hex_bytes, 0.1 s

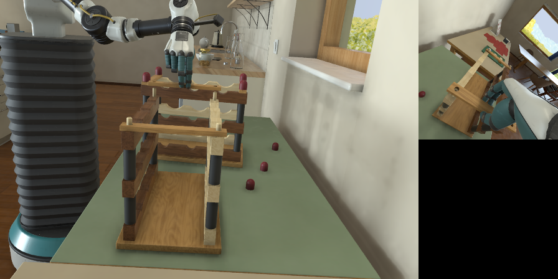R -56 152 934, 2 100 -2, 1 -2 -100, 19, tips 15 29 124, 24 62 127, 6 63 125, -9 37 59, -21 40 53. Base. Camera 455, 2 32 95, 100 -7 0

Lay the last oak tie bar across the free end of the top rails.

80180281E800800800F54800800800800800800800800800800800800800800800800800800
